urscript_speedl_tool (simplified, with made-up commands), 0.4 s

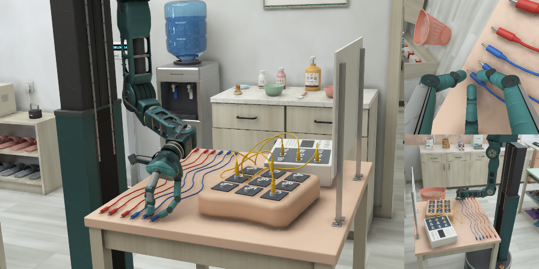R -142 526 1300, -24 82 -52, 35 57 74, 21, tips 0 -19 152, 16 9 152, -16 9 152. Base. Camera 552, -1 24 97, 100 4 0

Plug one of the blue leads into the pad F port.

speedl(in_tool([-0.036, 0.009, 0.012, 0.31, -0.20, -0.24]), a=5)
rq_move(219)
set_thumb([0.000, 0.000, 0.000])
set_index([0.000, 0.000, 0.000])
set_middle([0.000, 0.000, 0.000])
set_base([0.000, 0.000, 0.000])
